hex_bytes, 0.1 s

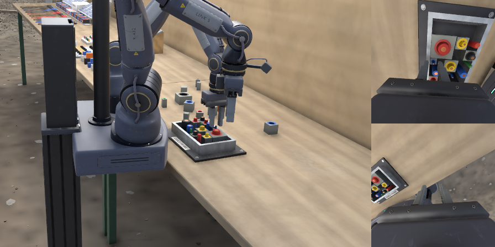R 146 451 1279, 0 100 0, -3 0 -100, 33. L 140 612 1641, 0 100 0, -90 0 -43, 23. Base. Camera 1534, 2 35 94, 100 -5 0

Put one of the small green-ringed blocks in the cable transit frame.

800800800800800800B2B7787BF7978037FF7C5A92800800800
